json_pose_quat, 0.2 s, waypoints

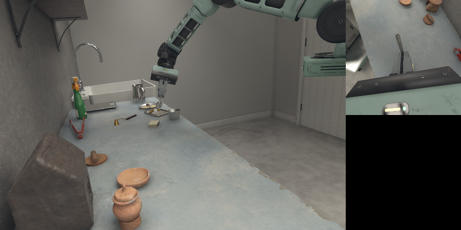R 810 -17 144, -17 69 -70, 80 51 31, 5. Camera 334 765 316, 47 -84 -28, -88 -46 -9
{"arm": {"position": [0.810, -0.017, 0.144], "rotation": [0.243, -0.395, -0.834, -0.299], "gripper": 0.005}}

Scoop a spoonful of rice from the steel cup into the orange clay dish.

{"arm": {"position": [0.810, -0.053, 0.148], "rotation": [0.299, -0.465, -0.763, -0.335], "gripper": 0.000}}
